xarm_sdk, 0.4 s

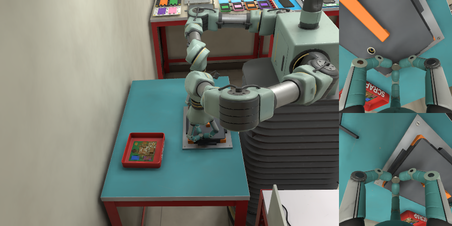R 412 13 35, 0 0 -100, -8 100 0, 18, tips 0 -17 131, 15 8 132, -14 8 132. L 409 205 35, 0 -1 -100, -98 21 0, 18, tips 0 17 132, 15 -8 132, -15 -9 132. Base. Camera 403 1055 825, 10 -78 -62, -99 -6 -9
right.set_servo_cartesian([411.7, 13.3, 34.5, 179.9, -0.1, -175.7])
right.set_gripper_position(109)
right.move_thumb(0.0, -17.4, 131.5)
right.move_index(15.1, 8.4, 132.0)
right.move_middle(-14.4, 8.5, 132.1)
left.set_servo_cartesian([409.3, 205.3, 34.7, -179.9, -0.3, -102.2])
left.set_gripper_position(110)
left.move_thumb(0.0, 17.4, 131.8)
left.move_index(14.7, -8.2, 132.2)
left.move_middle(-14.9, -8.7, 131.8)
base.move(0.0, 0.0, 0.0)

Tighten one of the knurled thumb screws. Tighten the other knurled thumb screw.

right.set_servo_cartesian([411.2, 14.2, 33.6, 179.9, -0.3, -133.6])
right.set_gripper_position(116)
right.move_thumb(0.0, -17.6, 131.4)
right.move_index(15.6, 8.6, 132.0)
right.move_middle(-14.5, 8.4, 131.9)
left.set_servo_cartesian([409.8, 206.0, 33.9, -180.1, 0.1, -60.5])
left.set_gripper_position(127)
left.move_thumb(0.0, 18.6, 131.8)
left.move_index(16.9, -9.3, 132.3)
left.move_middle(-16.3, -9.2, 132.3)
base.move(0.1, 0.1, 0.0)
